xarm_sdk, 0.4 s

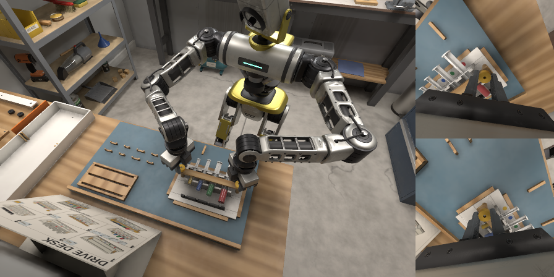R 508 -79 98, 0 0 -100, -99 17 0, 24. L 466 129 98, 0 0 -100, 64 77 0, 26. Base. Camera 804 201 771, -53 -31 -79, -49 87 -1
right.set_servo_cartesian([507.7, -78.5, 97.9, 179.8, 0.2, -99.6])
right.set_gripper_position(186)
left.set_servo_cartesian([466.1, 129.0, 98.1, -179.9, 0.3, 140.1])
left.set_gripper_position(199)
base.move(0.0, 0.0, 0.0)

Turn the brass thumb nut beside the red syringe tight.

right.set_servo_cartesian([507.6, -78.6, 98.0, 179.8, 0.2, -77.9])
right.set_gripper_position(279)
left.set_servo_cartesian([466.1, 128.9, 98.1, -180.0, 0.0, 142.5])
left.set_gripper_position(315)
